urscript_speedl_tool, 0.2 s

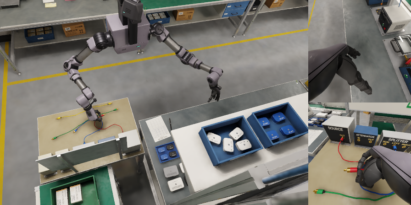R -304 1469 727, 44 85 29, 20 22 -95, 0, tips 15 38 108, 21 51 109, 5 45 63, -12 43 56, -28 40 51. L 609 1336 857, -16 83 -53, -80 -43 -43, 96, tips 15 12 123, 26 -106 124, 5 -106 125, -16 -106 122, -40 -102 103. Base. Camera 1561, 8 85 52, 100 -9 0

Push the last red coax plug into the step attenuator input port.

speedl(in_tool([0.031, 0.033, 0.003, -0.45, 0.23, 0.87]), a=5) # right
rq_move(255) # right
set_thumb([0.000, 0.000, 0.000]) # right
set_index([0.000, 0.000, 0.000]) # right
set_middle([0.000, 0.000, 0.000]) # right
set_ring([0.000, 0.000, 0.000]) # right
set_little([0.000, 0.000, 0.000]) # right
speedl(in_tool([0.000, 0.000, 0.000, 0.00, 0.00, 0.00]), a=5) # left
rq_move(0) # left
set_thumb([0.000, 0.000, 0.000]) # left
set_index([0.000, 0.000, 0.000]) # left
set_middle([0.000, 0.000, 0.000]) # left
set_ring([0.000, 0.000, 0.000]) # left
set_little([0.000, 0.000, 0.000]) # left
set_base([0.000, 0.000, 0.00])
